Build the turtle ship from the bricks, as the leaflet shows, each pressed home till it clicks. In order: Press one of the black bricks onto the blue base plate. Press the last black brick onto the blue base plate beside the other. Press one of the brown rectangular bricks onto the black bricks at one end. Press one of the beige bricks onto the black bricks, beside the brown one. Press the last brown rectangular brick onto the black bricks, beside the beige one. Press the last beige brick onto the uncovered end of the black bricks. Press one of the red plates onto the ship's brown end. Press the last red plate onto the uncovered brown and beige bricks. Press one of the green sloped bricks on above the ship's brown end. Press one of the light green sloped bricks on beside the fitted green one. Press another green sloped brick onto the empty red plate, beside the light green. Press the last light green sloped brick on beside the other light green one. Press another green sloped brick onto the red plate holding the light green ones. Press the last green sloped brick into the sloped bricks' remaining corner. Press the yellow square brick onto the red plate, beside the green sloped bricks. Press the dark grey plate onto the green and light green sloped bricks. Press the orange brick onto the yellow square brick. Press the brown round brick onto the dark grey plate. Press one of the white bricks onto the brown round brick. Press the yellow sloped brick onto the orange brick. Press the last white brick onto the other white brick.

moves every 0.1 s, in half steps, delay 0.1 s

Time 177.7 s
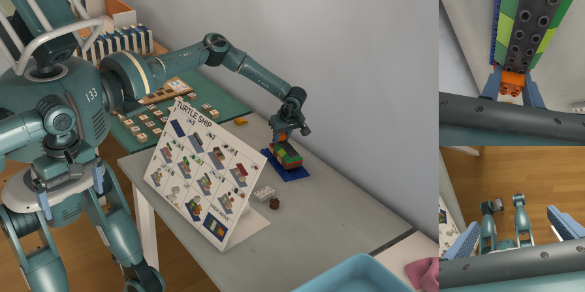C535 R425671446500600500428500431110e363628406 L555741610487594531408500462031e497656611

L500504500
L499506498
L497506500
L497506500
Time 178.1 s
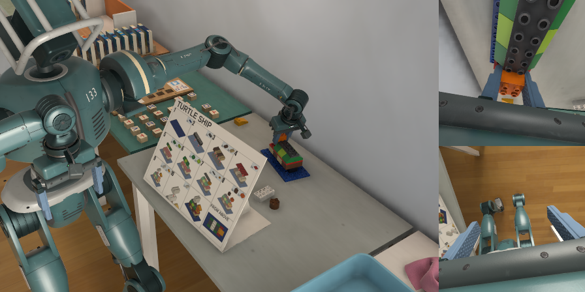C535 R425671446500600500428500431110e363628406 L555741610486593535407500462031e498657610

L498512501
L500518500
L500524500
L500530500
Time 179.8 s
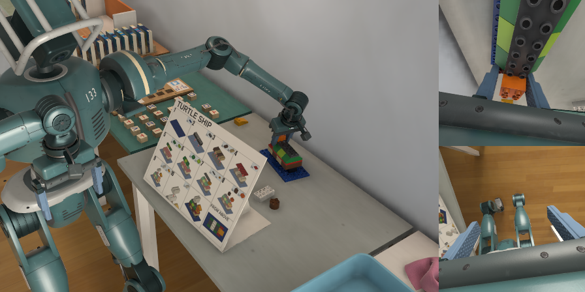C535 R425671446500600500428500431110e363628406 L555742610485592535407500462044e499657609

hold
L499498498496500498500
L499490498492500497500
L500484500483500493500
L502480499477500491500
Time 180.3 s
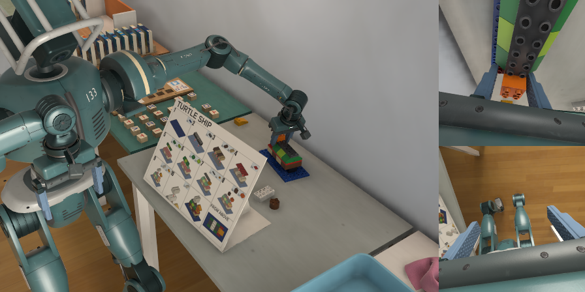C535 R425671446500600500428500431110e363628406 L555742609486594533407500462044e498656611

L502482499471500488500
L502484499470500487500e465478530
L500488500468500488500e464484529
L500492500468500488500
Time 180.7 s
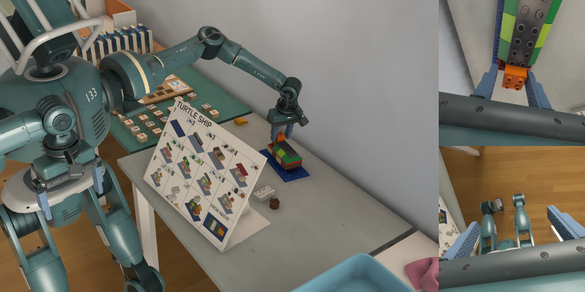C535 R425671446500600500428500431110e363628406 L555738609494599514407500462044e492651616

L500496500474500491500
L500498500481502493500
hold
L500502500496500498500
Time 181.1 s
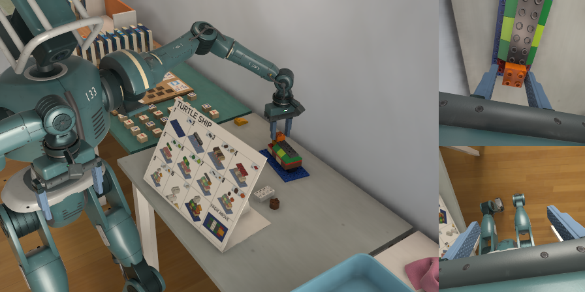C535 R425671446500600500427500431110e363628406 L555736609501600494407499463044e487649620

hold
hold
L496500501503496500500
L493498501503492500473
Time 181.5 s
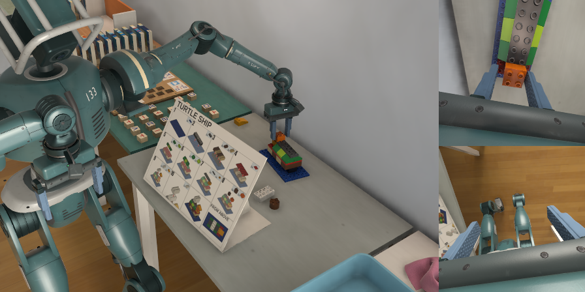C535 R425671446500600500427500431110e363628406 L555737609502600492407499463044e486649620

hold
hold
L499502498
hold
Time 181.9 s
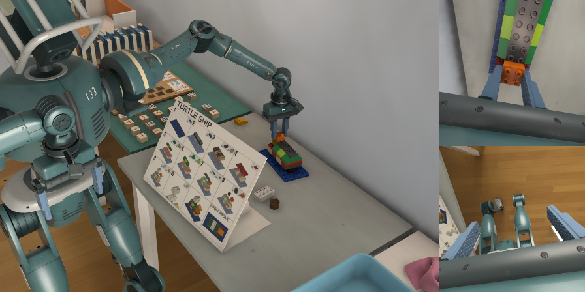C535 R425671446500600500428500431110e363628406 L554736609503600494409500459031e485648621

hold
hold
hold
L498498501505500503500
L498494504514502507500
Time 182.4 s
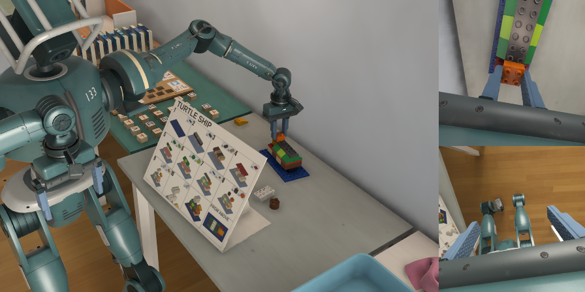C535 R425671446500600500428500431110e363628406 L554736609502600495409500460030e486648621

hold
hold
L498502501
L498504501
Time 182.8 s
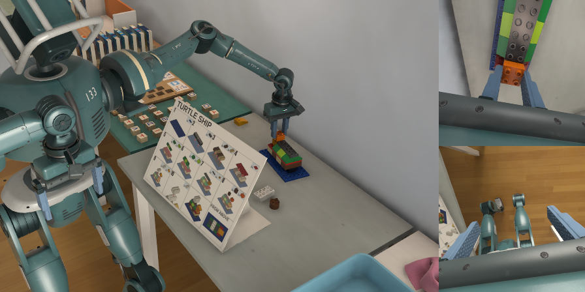C535 R425671446500600500428500431110e363628406 L554736610500600500408500460030e487648620

L500504500
L502504499
L502504499
L502504499
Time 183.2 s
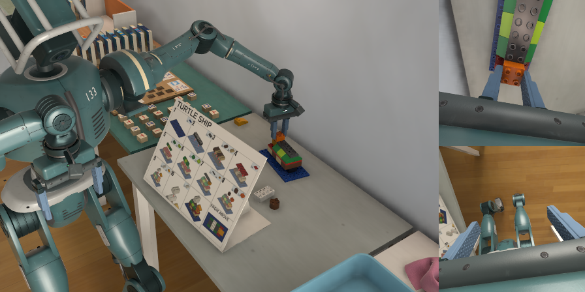C535 R425671446500600500428500431110e363628406 L554737609500600500408500460030e487649620

L500508500
L499512498
L499516498
L499520498
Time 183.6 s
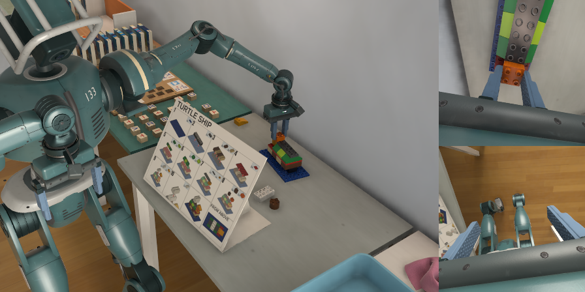C535 R424671446500600500428500431110e363628406 L554737610500600500408500460030e487649620

L499520498
L499522498
L499524498
hold
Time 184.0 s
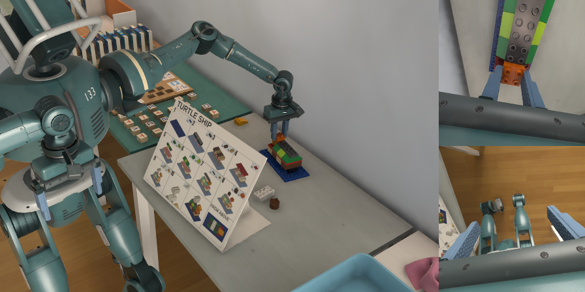C535 R424671446500600500428500431110e363628406 L554738609500600500408500460030e488649619

hold
L499514498
L499504498
L499502498
L499500498501500502510
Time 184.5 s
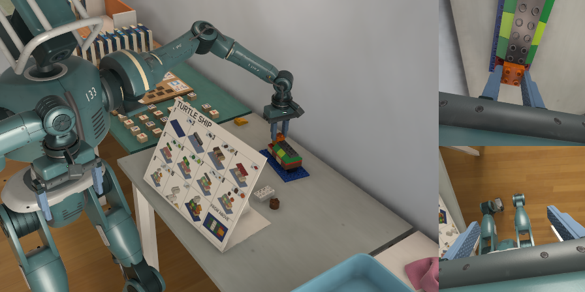C535 R425671446500600500427500431110e363628406 L554738609500600500408500460030e487649620

L500500500501500502509
hold
L500500500
L499496498
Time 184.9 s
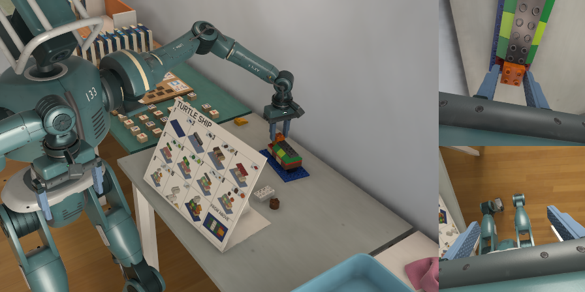C535 R425671446500600500428500431110e363628406 L554738610500600500408500460039e487649619

L500484500
L500472497
L497462481500494500500
L494460460500484500505
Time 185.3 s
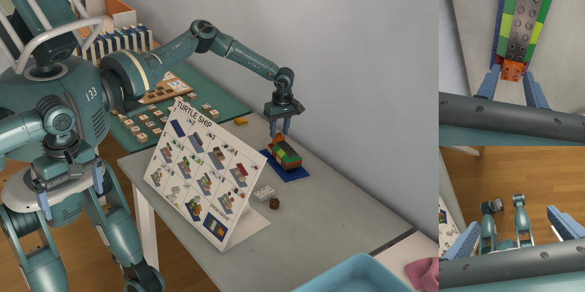C535 R425671446500600500428500431110e363628406 L554734609500600500408500460039e487648620

L491468426500468500500
L489480399500454500500e509508495
L487496390500444500500
L486512393499438498500
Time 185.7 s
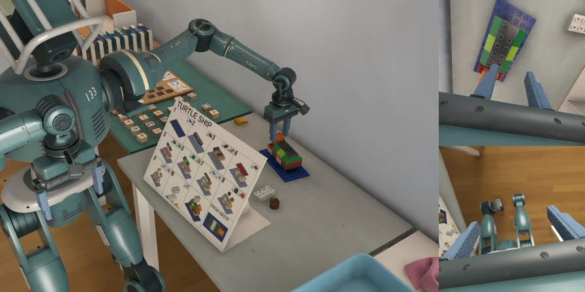C535 R425671446500600500428500431110e363628406 L552728591500600500422500437044e486647620

L485532391500436500500
L487548387498438501500
L487554384497438500500
L485554386499438498500
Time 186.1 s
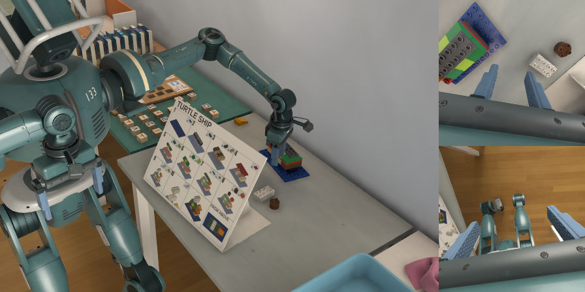C535 R425671446500600500428500431110e363628406 L548735568499600500458500409044e494652614

L486550393500436500500
L488546404500438500500
L492538430500448500500
L495528454500460500500
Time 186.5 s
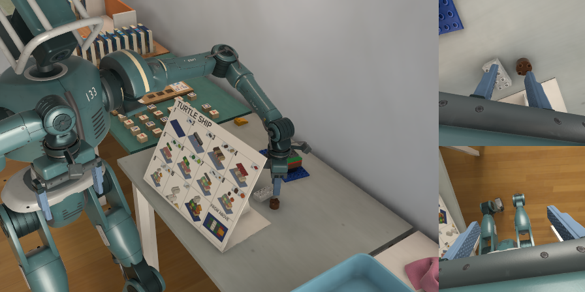C535 R425671446500600500428500431110e363628406 L545747544500600500505500400044e505663601

L497520479499476498500
L498514491499488498500
L499508498
hold
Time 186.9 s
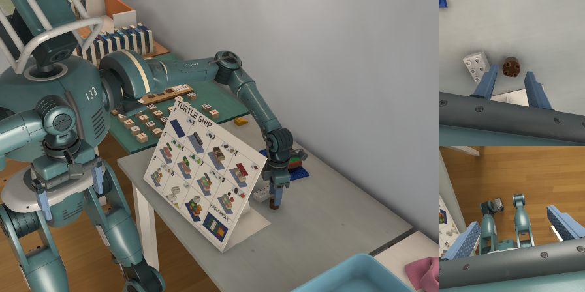C535 R425671446500600500428500431110e363628406 L545750541500600500517500402044e506665599

hold
hold
L501510502
L501522502
L500524500
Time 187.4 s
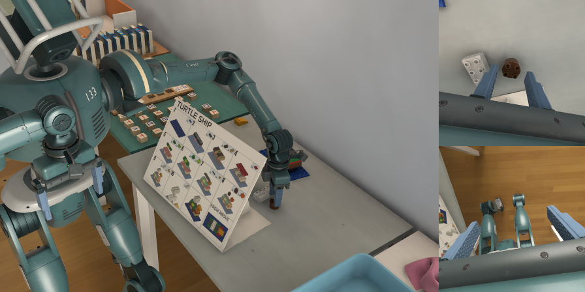C535 R425671446500600500428500431110e363628406 L545751542500600500517500401044e506665599

L500520500
L500516500
L500512500
hold
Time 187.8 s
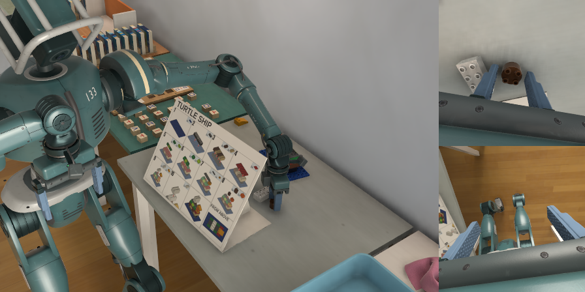C535 R425671446500600500428500431110e363628406 L545756542500600500517500401044e507667597

hold
L500500500500500500473
hold
hold
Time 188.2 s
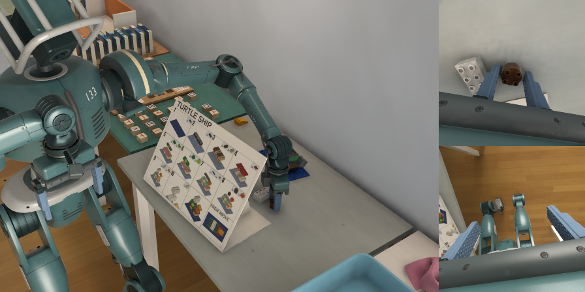C535 R425671446500600500428500431110e363628406 L545756542500600500517500401035e507667597

hold
hold
hold
L500482500
L500466503
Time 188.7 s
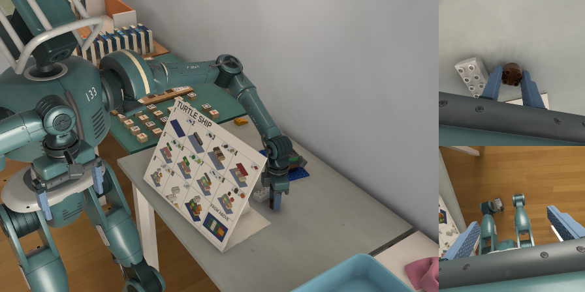C535 R425671446500600500428500431110e363628406 L545756542500600500517500401030e507667597

L504450517500496500500
L509442535500492500500
L519434565500490500500
L525432590500490503500
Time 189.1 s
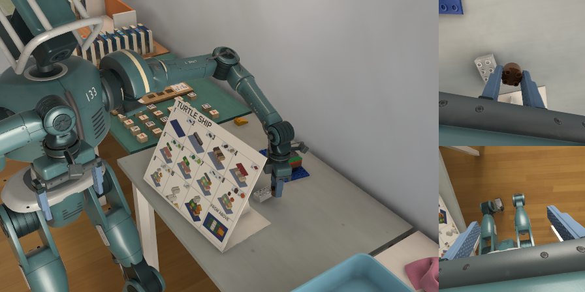C535 R425671446500600500428500431110e363628406 L546744547501600500521500402030e505662602

L528428603500488503500
L528430603500488500500
L527448601500488500500
L526472594500488500500e473484526
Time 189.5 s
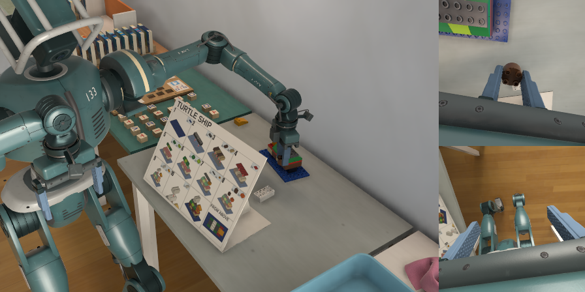C535 R425671446500600500428500431110e363628406 L553729569500600500529500404030e497654612

L527496598500488500500e479492518
L530512601500490500500e486496512
L522522584503492500500
L516524555502492499500
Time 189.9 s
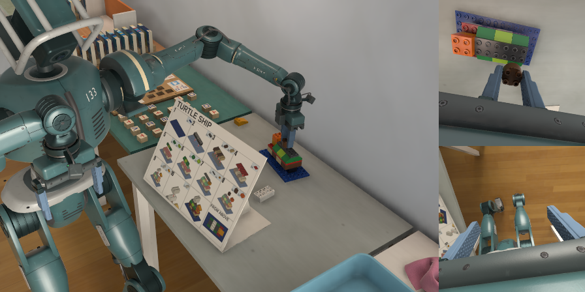C535 R425671446500600500428500431110e363628406 L559729590500600499537499407030e492651616

L507524526
L502516509500498500500
L500510500
hold
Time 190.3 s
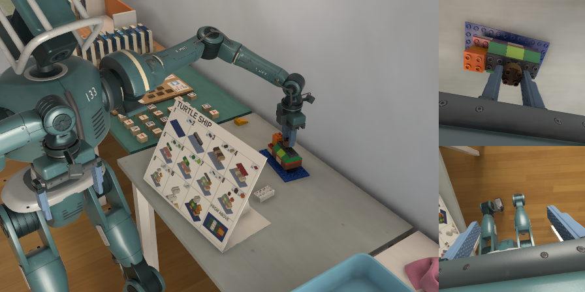C535 R425671446500600500428500431110e363628406 L560733595500600500540500408030e493651616

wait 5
L500498497
hold
L500500500
hold
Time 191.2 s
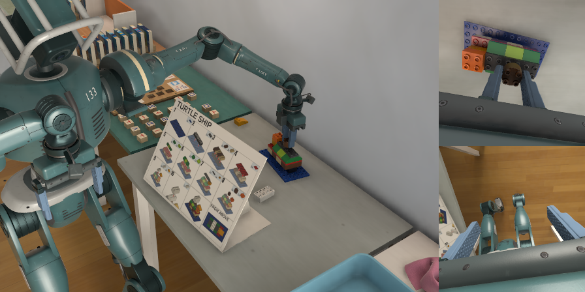C535 R425671446500600500428500431110e363628406 L560733594500600500540500408030e493652615

hold
L501502502
L503506503
L501510502
L499512498
L497510497
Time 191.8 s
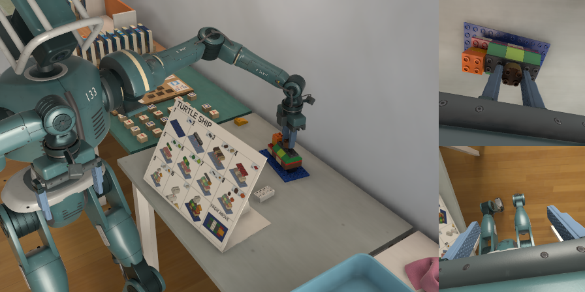C535 R425671446500600500428500431110e363628406 L560735595500600500540500408030e493652615

L497508497
L499510498
L500514500
L500518500
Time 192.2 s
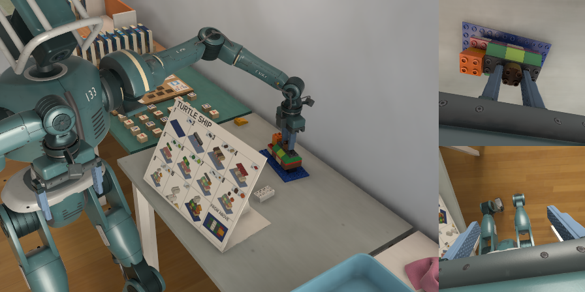C535 R425671446500600500428500431110e363628406 L560736595500600500540500408030e493652615

L500520500
L500524500
L500526500
hold
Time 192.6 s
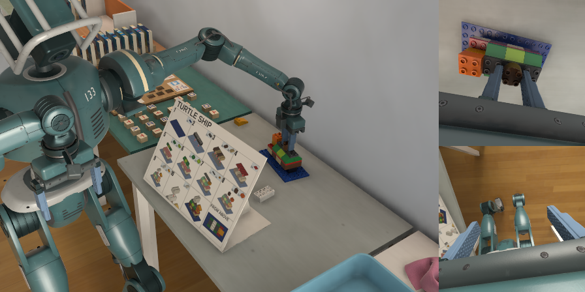C535 R424671446501600500428500431110e363628406 L560737595500600500540500408030e494652614

hold
L500516500
L500506500
L500502500
L500500500501500502510
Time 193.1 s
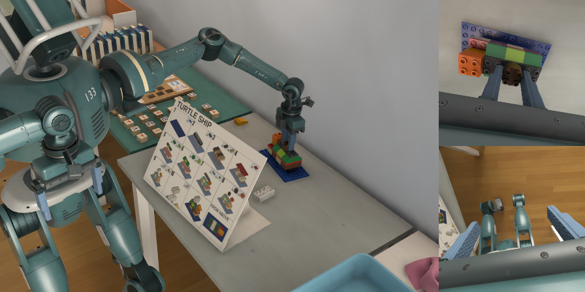C535 R425671446500600500427500431110e363628406 L560737595500600500540500408030e494652615

hold
hold
hold
L500498500
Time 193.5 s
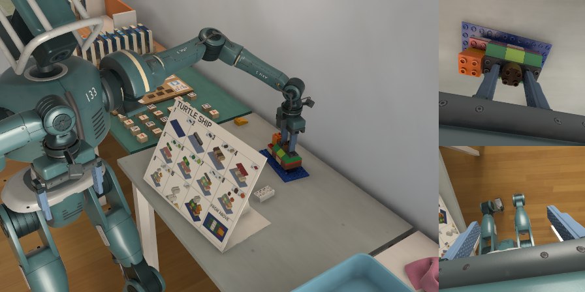C535 R425671446500600500428500431110e363628406 L560737595500600500540500408040e494652615

L500484500
L497470497
L491460484
L481458466500496500504
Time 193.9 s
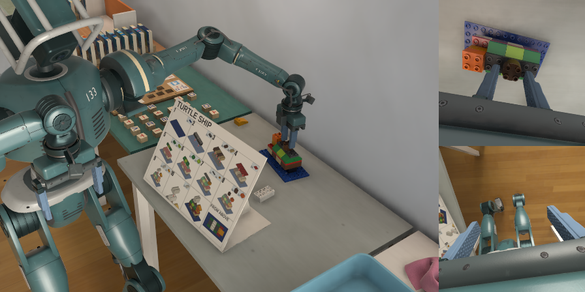C535 R425671446500600500428500431110e363628406 L559732594500600500540500408040e493651615

L468466438500492500500
L455480415500488500500
L454500416500486500500
L460520426500486500500
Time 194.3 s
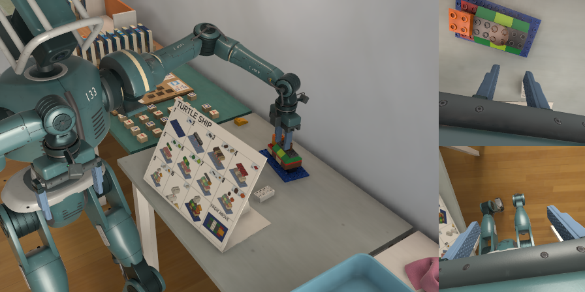C535 R425671446500600500428500431110e363628406 L552726580500600501546500411040e491649617

L464548428498486501500
L461572425498484501500
L461578425500484500500
L462572432500486500500
